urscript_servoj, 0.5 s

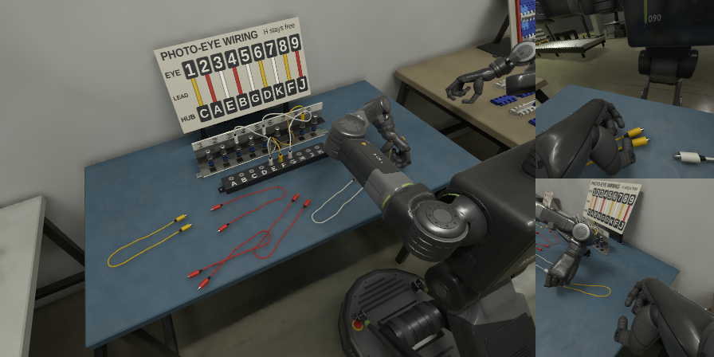R joints 93 83 -77 98 123 -69 -6, 433 -349 162, -22 42 -88, 89 46 0, 9, tips 17 30 107, 18 64 107, 7 44 74, -10 40 66, -21 39 60. L joints 94 1 -104 64 138 -93 -71, 369 -39 28, -31 35 -89, 76 65 0, 9, tips 18 -30 107, 18 -64 108, 6 -43 74, -10 -40 66, -21 -39 60. Torso joints 243. Base. Camera -118 625 785, 63 -24 -74, -41 -91 -6
servoj([1.6151, 1.4461, -1.3364, 1.7099, 2.1476, -1.1963, -0.0979]) # right
rq_move(231) # right
set_thumb([0.017, 0.030, 0.107]) # right
set_index([0.018, 0.064, 0.107]) # right
set_middle([0.007, 0.044, 0.074]) # right
set_ring([-0.010, 0.040, 0.066]) # right
set_little([-0.021, 0.039, 0.060]) # right
servoj([1.6460, 0.0127, -1.8187, 1.1199, 2.4133, -1.6201, -1.2392]) # left
rq_move(231) # left
set_thumb([0.018, -0.030, 0.107]) # left
set_index([0.018, -0.064, 0.108]) # left
set_middle([0.006, -0.043, 0.074]) # left
set_ring([-0.010, -0.040, 0.066]) # left
set_little([-0.021, -0.039, 0.060]) # left
set_torso([0.243])
set_base([0.000, 0.000, 0.0000])

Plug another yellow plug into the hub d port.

servoj([1.6144, 1.4463, -1.3366, 1.7087, 2.1483, -1.1962, -0.0990]) # right
set_thumb([0.017, 0.029, 0.106]) # right
set_index([0.018, 0.065, 0.107]) # right
set_little([-0.022, 0.039, 0.060]) # right
servoj([1.6430, 0.0122, -1.8122, 1.1456, 2.4163, -1.6100, -1.2205]) # left
rq_move(186) # left
set_thumb([0.016, -0.017, 0.109]) # left
set_index([0.016, -0.078, 0.110]) # left
set_middle([0.006, -0.043, 0.073]) # left
set_little([-0.021, -0.039, 0.059]) # left
